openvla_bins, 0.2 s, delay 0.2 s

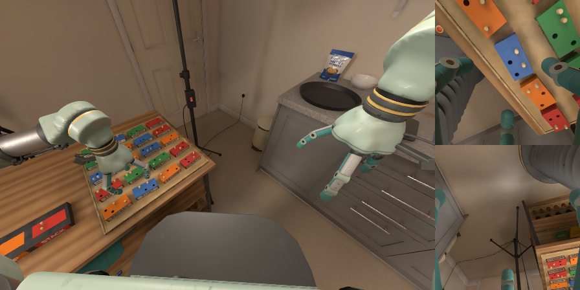R 262 50 337, 0 69 73, -100 -4 3, 142, tips 0 -82 147, 71 41 147, -71 41 147. L -299 112 500, 0 69 73, -62 -57 54, 86, tips 0 51 147, 44 -25 146, -44 -26 147. Base. Head 3 46. Camera 574, 0 -69 -73

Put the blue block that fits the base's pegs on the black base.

128 128 128 128 128 128 255 128 128 128 128 128 128 128 128 128 128 128 128 128 128 128 155 128 128 128 128 128 128 128 128 128 128 128 128 128 128
